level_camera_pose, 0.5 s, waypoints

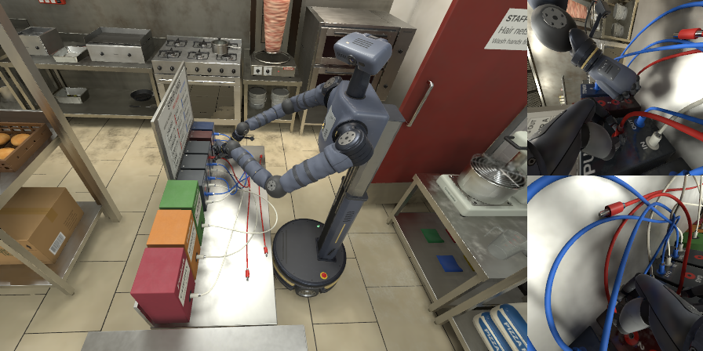R -193 960 1149, -70 63 34, 2 49 -87, 2, tips 14 35 124, 16 58 126, 7 45 63, -10 43 56, -22 42 51. L -216 879 1034, -68 73 3, -5 0 -100, 2, tips 21 -35 123, 17 -58 125, 6 -45 63, -10 -43 56, -22 -42 51. Base. Camera 1002, 4 70 72, 100 -6 0
R452740537430563534502549413002t500500500i500500500m500500500r500500500l500500500 L446720509432573503495500400002t500500500i500500500m500500500r500500500l500500500 B500500500

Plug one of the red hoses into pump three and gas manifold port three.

R451740537430563534503550413000t505531486i505469484m500499501 L444720508432573500500500400000t500464481i507538477m500500501
